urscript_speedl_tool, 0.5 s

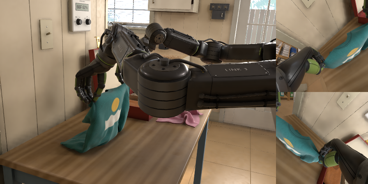R -36 251 1022, 0 100 0, -97 0 25, 1, tips 16 43 122, 20 58 125, 5 59 124, -12 55 121, -27 57 109. L -129 253 793, 1 100 -1, 87 -1 -50, 0, tips 16 -46 121, 21 -60 125, 4 -56 124, -13 -54 122, -28 -56 109. Base. Camera 461, 1 27 96, 100 -4 0

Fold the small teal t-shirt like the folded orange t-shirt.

speedl(in_tool([0.007, -0.067, 0.050, -0.05, 0.00, 0.00]), a=5) # right
rq_move(255) # right
set_thumb([0.000, 0.000, 0.000]) # right
set_index([0.000, 0.000, 0.000]) # right
set_middle([0.000, 0.000, 0.000]) # right
set_ring([0.000, 0.000, 0.000]) # right
set_little([0.000, 0.000, 0.000]) # right
speedl(in_tool([0.009, 0.065, 0.051, 0.05, -0.01, 0.00]), a=5) # left
rq_move(255) # left
set_thumb([0.000, 0.000, 0.000]) # left
set_index([0.000, 0.000, 0.000]) # left
set_middle([0.000, 0.000, 0.000]) # left
set_ring([0.000, 0.000, 0.000]) # left
set_little([0.000, 0.000, 0.000]) # left
set_base([0.000, 0.000, 0.000])
